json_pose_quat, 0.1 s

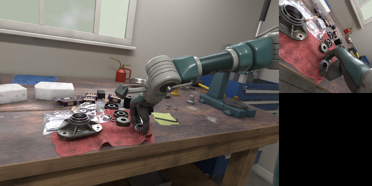R 550 -102 889, 1 -22 -97, 100 0 1, 32, tips 15 23 124, 24 71 125, 7 71 125, -10 42 56, -22 42 51. Camera 88 182 1147, 84 -47 -26, -45 -88 15
{"arm": {"position": [0.550, -0.102, 0.889], "rotation": [0.085, 0.703, 0.702, -0.074], "gripper": 0.032, "thumb": [0.015, 0.023, 0.124], "index": [0.024, 0.071, 0.125], "middle": [0.007, 0.071, 0.125], "ring": [-0.010, 0.042, 0.056], "little": [-0.022, 0.042, 0.051]}}

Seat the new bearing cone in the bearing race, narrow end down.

{"arm": {"position": [0.549, -0.104, 0.881], "rotation": [0.012, 0.708, 0.706, 0.002], "gripper": 0.018, "thumb": [0.017, 0.043, 0.119], "index": [0.022, 0.060, 0.123], "middle": [0.006, 0.061, 0.122], "little": [-0.021, 0.041, 0.052]}}
